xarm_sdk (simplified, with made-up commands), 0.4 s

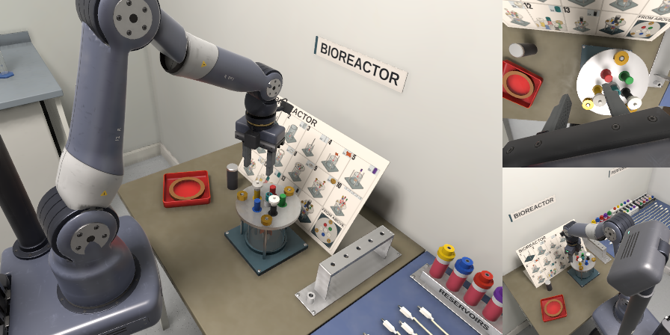R 472 103 216, -1 0 -100, 54 -84 0, 54. Base. Camera 132 -557 772, 35 72 -60, 91 -42 2
arm.set_servo_cartesian([471.6, 103.3, 216.3, -180.0, 0.4, 32.6])
arm.set_gripper_position(415)
base.move(0.0, 0.0, 0.0)

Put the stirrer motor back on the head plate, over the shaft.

arm.set_servo_cartesian([475.0, 199.2, 196.6, -180.0, 0.2, 23.6])
